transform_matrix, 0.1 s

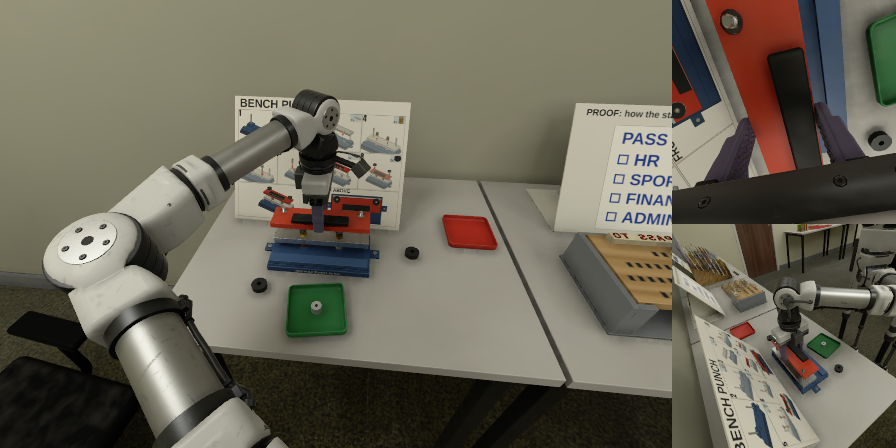R 774 81 96, 0 -1 -100, -100 2 0, 58. Base. Head 5 40. Camera 255 7 515, 76 6 -64, 8 -100 0
matrix: -0.015 -1.000 0.003 0.774 -1.000 0.015 -0.005 0.081 0.005 -0.003 -1.000 0.096; gripper: 0.058
base: 0.000 0.000 0.000
head: 0.080 0.699

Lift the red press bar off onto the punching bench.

matrix: -0.015 -1.000 0.006 0.773 -1.000 0.015 -0.006 0.080 0.005 -0.006 -1.000 0.123; gripper: 0.045
head: 0.079 0.699
